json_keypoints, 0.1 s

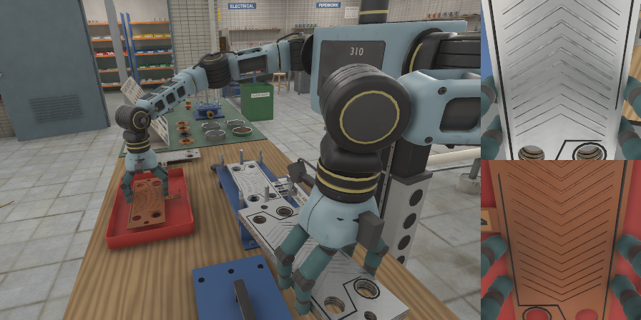R 601 -223 884, 0 0 -100, 99 -17 0, 83, tips 19 -49 131, 19 50 132, -19 50 132, -19 -49 132. L 442 333 1009, 0 -6 -100, -100 1 0, 83, tips 19 49 131, 19 -50 132, -19 -50 132, -19 50 132. Base. Camera 643 525 1291, -38 -83 -41, -90 43 -3
{"right": {"points": [601.2, -223.2, 1004.2, 550.2, -214.7, 884.3, 651.9, -232.1, 884.2], "thumb": [18.9, -49.0, 131.3], "index": [18.6, 50.4, 131.5], "middle": [-18.6, 50.3, 131.5], "ring": [-18.6, -49.2, 131.7]}, "left": {"points": [442.3, 339.7, 1129.1, 390.3, 332.9, 1009.5, 493.3, 332.2, 1009.1], "thumb": [19.0, 49.4, 130.8], "index": [18.6, -49.9, 131.7], "middle": [-18.6, -49.7, 131.7], "ring": [-18.6, 49.6, 131.5]}, "base": [0.0, 0.0, 0.000]}

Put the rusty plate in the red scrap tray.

{"right": {"points": [600.5, -223.8, 990.7, 557.2, -216.4, 870.5, 644.5, -231.3, 870.8], "thumb": [18.8, -20.9, 129.1], "index": [18.6, 6.2, 124.4], "middle": [-18.6, 5.1, 124.3], "ring": [-18.6, -5.9, 124.5]}, "left": {"points": [441.9, 340.4, 1130.9, 397.2, 332.6, 1011.4, 485.4, 332.0, 1011.0], "thumb": [18.9, 20.2, 128.7], "index": [18.6, -6.1, 125.4], "middle": [-18.6, -6.1, 125.5], "ring": [-18.6, 5.7, 124.9]}, "base": [0.0, 0.1, 0.000]}
